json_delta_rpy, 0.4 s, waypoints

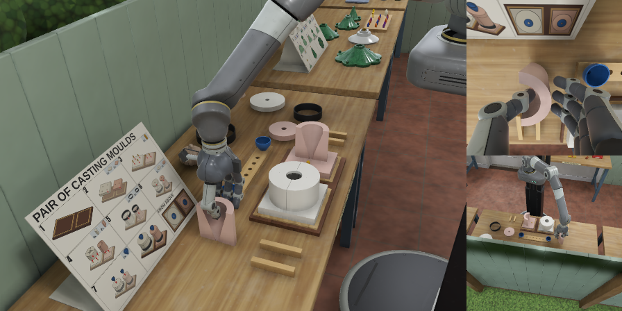R 488 512 915, 0 0 -100, 16 -99 0, 31, tips 0 -29 176, 30 26 178, 0 26 178, -30 25 179. Base. Camera -64 1173 1619, 51 -67 -54, -82 -57 -7

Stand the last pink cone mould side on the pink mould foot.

{"arm": {"rotation": {"roll": -0.3, "pitch": -0.3, "yaw": 0.1}, "grip": 0.11, "thumb": {"thumb_x": 0.0, "thumb_y": 8.0, "thumb_z": -0.1}, "index": {"index_x": 0.0, "index_y": -9.2, "index_z": 0.0}, "middle": {"middle_x": 0.0, "middle_y": -8.1, "middle_z": 0.0}, "ring": {"ring_x": 0.0, "ring_y": -9.7, "ring_z": 0.0}}, "base": {"forward": -0.3, "left": 0.0, "turn_left": 0.0}}
